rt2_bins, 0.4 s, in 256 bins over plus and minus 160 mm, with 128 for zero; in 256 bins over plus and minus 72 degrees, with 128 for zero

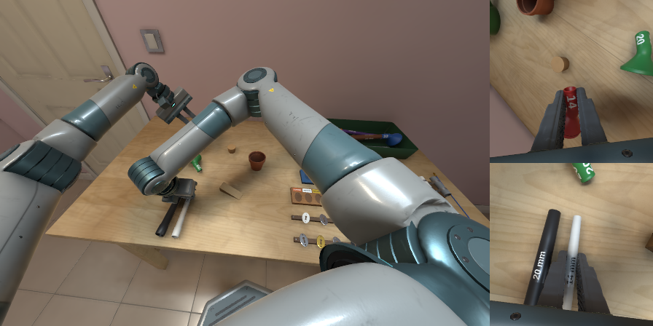R 528 7 16, 34 -19 -92, -49 -87 0, 14. L 733 -124 152, -4 -53 -84, -18 83 -52, 17. Base. Head -26 46. Camera 129 -35 547, 62 -30 -72, -43 -90 0

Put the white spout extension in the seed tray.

0 131 118 168 134 129 135 255 127 127 129 128 128 128 255 128 128 128 128 128
